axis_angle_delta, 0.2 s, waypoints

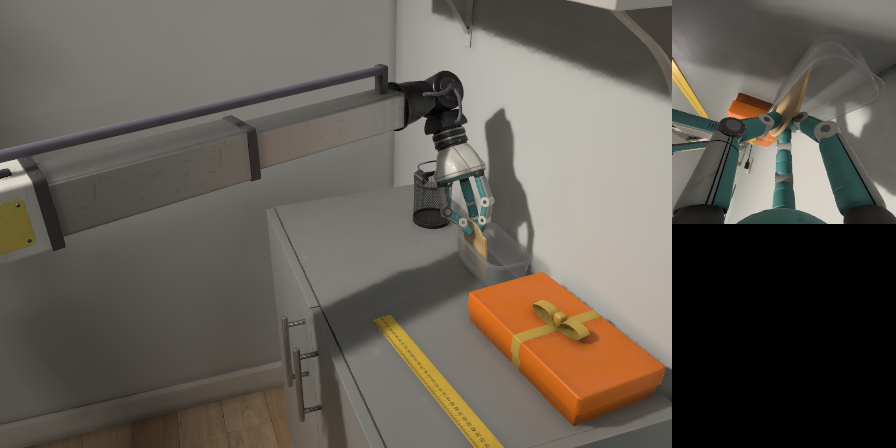R 234 -939 898, -51 -11 -85, 2 -99 11, 0, tips 0 -11 145, 5 3 146, -5 3 145. Camera -597 -445 1430, 84 -24 -48, -29 -96 -3

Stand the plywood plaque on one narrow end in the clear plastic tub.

thumb: 0.0 0.5 -0.2; index: -0.6 -0.4 -0.4; middle: 0.6 -0.4 -0.4
